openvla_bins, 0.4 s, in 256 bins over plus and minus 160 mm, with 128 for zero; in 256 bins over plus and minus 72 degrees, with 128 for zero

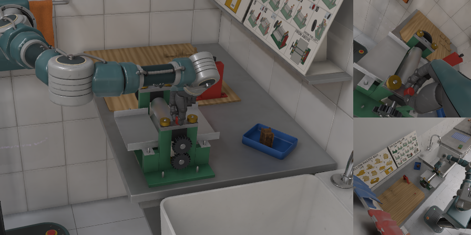R 6 2 1393, -5 86 51, -31 -50 81, 8, tips 14 34 124, 24 58 125, 5 57 124, -10 43 56, -22 42 51. Base. Camera 1739, 6 -86 -51

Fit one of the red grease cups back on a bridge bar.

130 121 124 128 128 128 0 128 129 127 129 130 129 128 128 128 128 128 128 128 128 128 128 128 128
